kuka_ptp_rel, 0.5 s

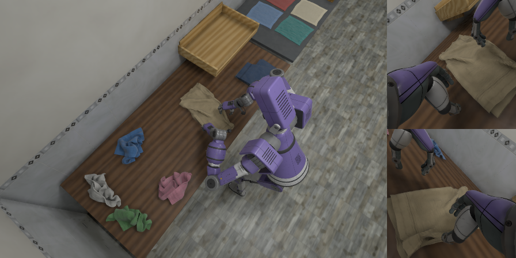R joints 92 49 -83 134 38 -73 61, 419 -67 102, 0 0 -100, 89 45 0, 52, tips 15 13 124, 21 80 125, 4 81 125, -13 81 122. L joints 49 45 -33 138 35 -88 36, 415 130 102, 0 0 -100, -93 36 0, 52, tips 15 -13 124, 21 -80 125, 4 -81 125, -12 -81 122. Torso joints 422. Base. Camera 126 714 1583, 24 -33 -91, -78 -63 2

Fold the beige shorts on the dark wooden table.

R: PTP_REL {A1 -5.29, A2 -4.27, A3 -3.79, A4 3.86, A5 -9.98, A6 -8.67, A7 10.25}
R: GRIP(52.3)
L: PTP_REL {A1 -3.60, A2 -5.98, A3 -8.52, A4 1.97, A5 -12.61, A6 -3.79, A7 5.25}
L: GRIP(52.3)
